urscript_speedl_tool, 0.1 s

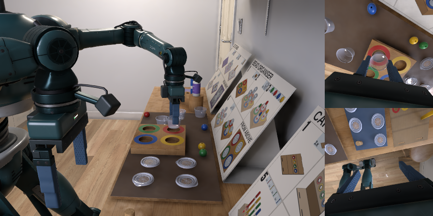R -155 261 406, 1 100 1, -7 1 -100, 110. L 39 356 915, -1 100 -1, 14 -1 -99, 46. Base. Camera 1240, 0 33 94, 100 0 0

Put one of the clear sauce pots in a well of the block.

speedl(in_tool([0.000, 0.000, 0.000, 0.00, 0.00, 0.00]), a=5) # right
rq_move(0) # right
speedl(in_tool([0.000, 0.004, 0.059, 0.00, 0.00, 0.00]), a=5) # left
rq_move(166) # left
set_base([0.000, 0.000, 0.00])
